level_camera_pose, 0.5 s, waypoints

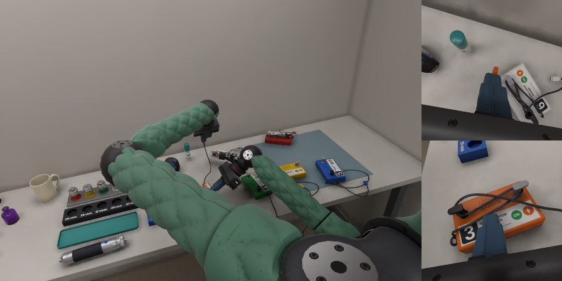R -60 802 878, -77 60 -20, -26 0 97, 0. L -92 709 1118, -18 89 42, 94 3 33, 0. Camera 845, -4 54 84, 100 8 0
R485701470423560480474500597000 L477677530482589542594503533000

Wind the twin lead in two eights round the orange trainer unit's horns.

R485703469424561480474500597000 L447675521482589541594503534000
